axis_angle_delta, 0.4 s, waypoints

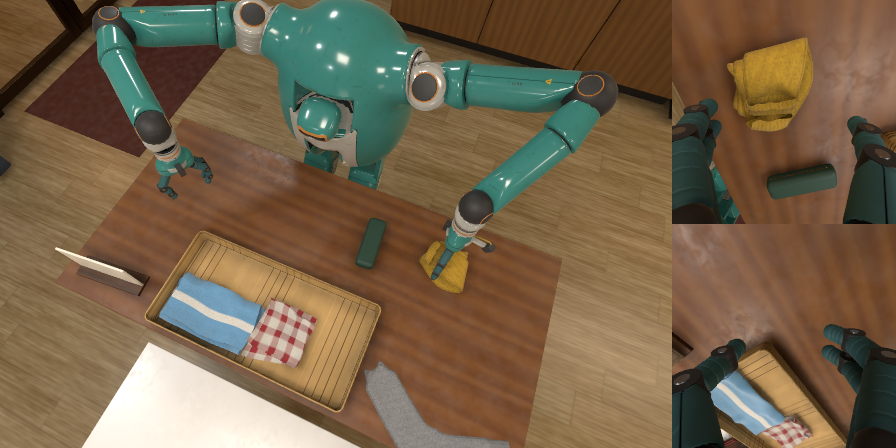R 412 -266 964, 0 0 -100, -87 49 0, 78, tips 0 -48 146, 12 47 147, -12 47 146. L 287 434 906, 5 2 -100, 98 -19 4, 126, tips 0 74 145, 12 -73 147, -12 -73 147. Base. Camera 766 326 1878, -40 -18 -90, -41 91 0

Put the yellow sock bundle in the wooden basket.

right position: -0.1 -0.5 0.1; rotation: -0.48 0.71 -0.52 0.5; gripper: 8.0; thumb: 0.0 -0.1 0.0; index: 0.0 0.1 0.0; middle: 0.0 0.1 0.0
left position: -2.3 2.3 -0.8; rotation: 0.14 0.70 -0.70 3.6; thumb: 0.0 -0.1 0.1; index: 0.0 0.0 0.0; middle: 0.0 0.0 0.0
